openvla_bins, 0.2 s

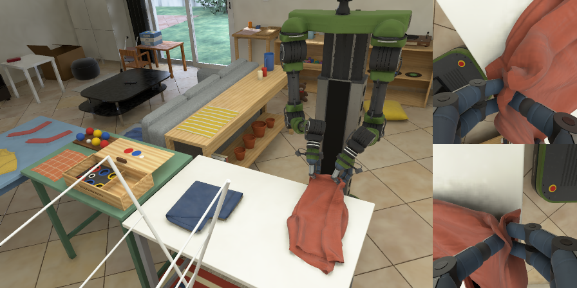R 469 152 1554, 20 87 45, 48 -49 73, 1, tips 0 -8 142, 12 10 144, -12 10 144. L 563 172 1487, 0 83 56, -90 24 -35, 0, tips 0 9 142, 12 -9 143, -12 -8 143. Base. Camera 1852, -9 -85 -52

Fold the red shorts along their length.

126 131 127 129 128 128 0 128 128 128 128 128 128 128 128 128 126 131 127 129 128 128 0 128 128 128 128 128 128 128 128 128 131 128 128
